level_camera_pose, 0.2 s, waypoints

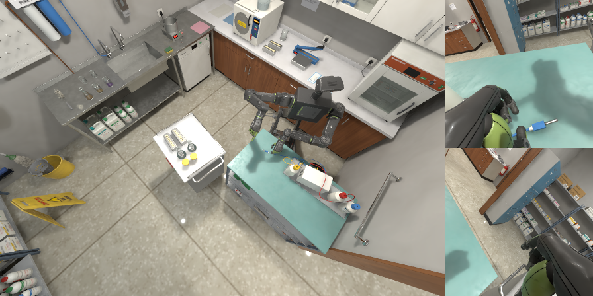R 252 1174 633, -21 96 -20, -28 -25 -93, 71, tips 15 -12 123, 16 105 124, 6 43 74, -10 40 66, -21 39 60. L 465 1449 621, -32 95 7, 23 1 97, 11, tips 18 -29 107, 18 -66 108, 6 -44 74, -10 -40 66, -22 -39 60. Base. Camera 1513, 0 91 40, 100 -1 0
R563793408479596480472475407071t500500500i500500500m500500500r500500500l500500500 L616862405468595507523501597011t500500500i500500500m500500500r500500500l500500500 B500500500

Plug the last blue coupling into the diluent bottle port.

R563794408480596480473475407071m500500499r500500499 L614867405468595506521501598012l501500499
